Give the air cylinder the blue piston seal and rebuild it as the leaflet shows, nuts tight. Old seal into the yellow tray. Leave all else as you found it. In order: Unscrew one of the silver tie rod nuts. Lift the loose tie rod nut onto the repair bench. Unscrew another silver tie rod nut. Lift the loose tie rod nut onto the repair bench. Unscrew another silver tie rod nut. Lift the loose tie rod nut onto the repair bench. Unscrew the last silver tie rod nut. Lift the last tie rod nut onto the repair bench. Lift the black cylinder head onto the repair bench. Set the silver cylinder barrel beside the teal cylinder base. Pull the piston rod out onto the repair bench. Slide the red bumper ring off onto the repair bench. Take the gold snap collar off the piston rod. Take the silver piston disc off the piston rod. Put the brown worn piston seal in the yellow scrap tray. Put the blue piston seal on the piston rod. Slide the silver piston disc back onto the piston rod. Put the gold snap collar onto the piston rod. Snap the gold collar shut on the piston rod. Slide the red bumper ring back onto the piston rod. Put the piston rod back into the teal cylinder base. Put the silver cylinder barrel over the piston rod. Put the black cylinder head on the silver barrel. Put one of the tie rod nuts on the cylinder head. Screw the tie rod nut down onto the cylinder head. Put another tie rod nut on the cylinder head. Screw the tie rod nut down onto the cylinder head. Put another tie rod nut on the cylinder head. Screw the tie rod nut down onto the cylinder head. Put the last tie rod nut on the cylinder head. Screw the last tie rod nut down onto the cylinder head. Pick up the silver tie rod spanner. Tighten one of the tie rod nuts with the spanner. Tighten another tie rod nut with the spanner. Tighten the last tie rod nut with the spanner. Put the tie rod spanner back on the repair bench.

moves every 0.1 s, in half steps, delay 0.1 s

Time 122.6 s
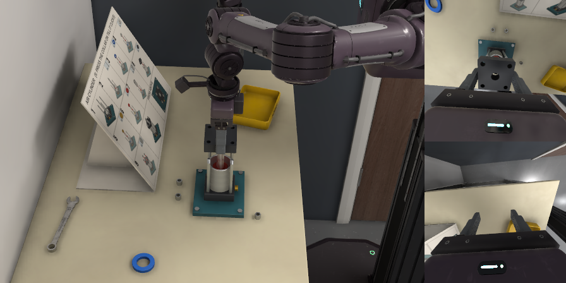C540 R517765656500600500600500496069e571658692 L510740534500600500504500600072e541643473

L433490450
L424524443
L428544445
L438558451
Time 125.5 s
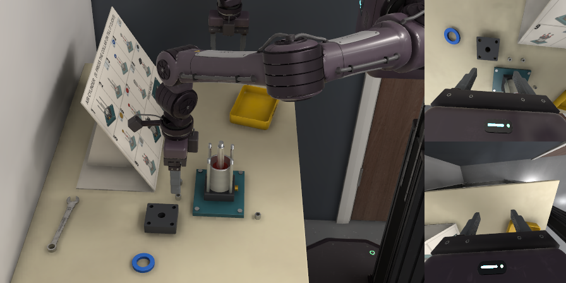C540 R517765656500600500600500496069e571658692 L488753519499600500504500600082e539653475

L580452553e507474496
L582468556
L572502550
L557538540502500499497
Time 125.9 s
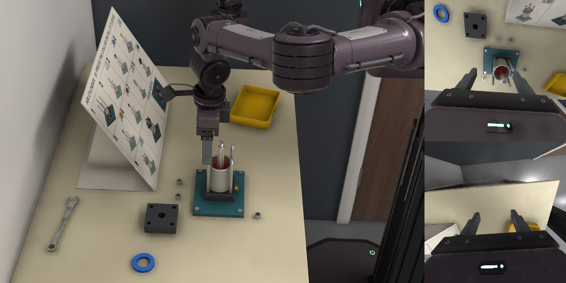C540 R517764656500600500600500496069e571658692 L505745531499600500504500600082e541647472

L532562522
L512570505
L504564498
L502550499
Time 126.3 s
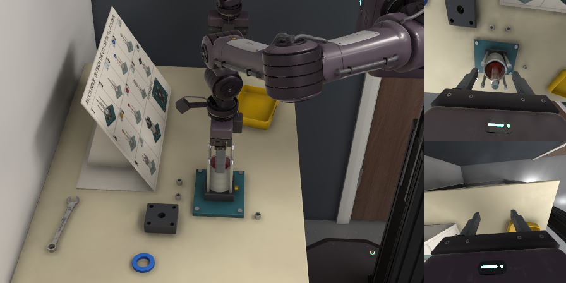C540 R517765656500600500600500496069e571658692 L511758535500600500504500600079e538654475

L504528498
hold
hold
L501498497500500500460
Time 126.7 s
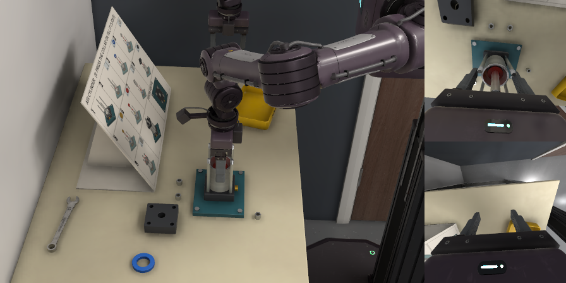C540 R517765656500600500600500496069e571658692 L511764535500600500504500600079e537657476

L499498498500500500460
L502498499500500500460
L502498499
hold
hold
